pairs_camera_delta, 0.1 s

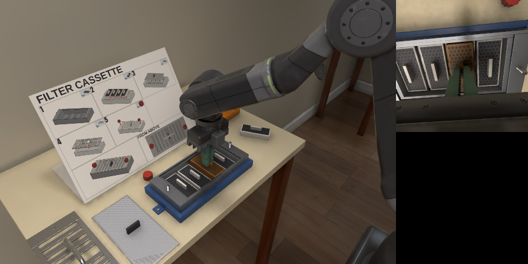R 27 78 874, 0 80 60, 71 -42 56, 5. Base. Camera 1496, 0 -80 -60

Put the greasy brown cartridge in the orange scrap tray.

position x=+0 y=-21 z=-15 grip=-5 | base forward=+0 left=+0 turn_left=+0.0
